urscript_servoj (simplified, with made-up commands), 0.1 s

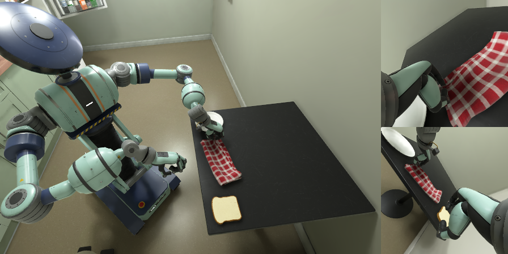R joints 89 26 -86 103 53 -58 23, 592 32 151, 37 -8 -93, 52 84 14, 18, tips 17 24 107, 17 70 108, 6 44 75, -10 40 66. L joints 65 59 -72 106 42 -86 93, 573 354 20, 2 -9 -100, -71 -71 5, 0, tips 18 -35 106, 19 -52 108, 7 -45 63, -10 -43 56. Torso joints 262. Camera 884 -186 826, -44 50 -75, 78 62 -5
right: servoj([1.5551, 0.4456, -1.5031, 1.7968, 0.9334, -1.0137, 0.3955])
right: rq_move(207)
right: set_thumb([0.017, 0.024, 0.107])
right: set_index([0.017, 0.070, 0.108])
right: set_middle([0.006, 0.044, 0.075])
right: set_ring([-0.010, 0.040, 0.066])
left: servoj([1.1264, 1.0292, -1.2519, 1.8435, 0.7348, -1.4926, 1.6203])
left: rq_move(255)
left: set_thumb([0.018, -0.035, 0.106])
left: set_index([0.019, -0.052, 0.108])
left: set_middle([0.007, -0.045, 0.063])
left: set_ring([-0.010, -0.043, 0.056])
set_torso([0.262])

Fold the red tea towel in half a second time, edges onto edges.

right: set_index([0.016, 0.070, 0.108])
left: servoj([1.1168, 1.0265, -1.2558, 1.8407, 0.7257, -1.4881, 1.6243])
left: set_thumb([0.018, -0.039, 0.104])
left: set_index([0.020, -0.047, 0.105])
left: set_middle([0.007, -0.045, 0.064])
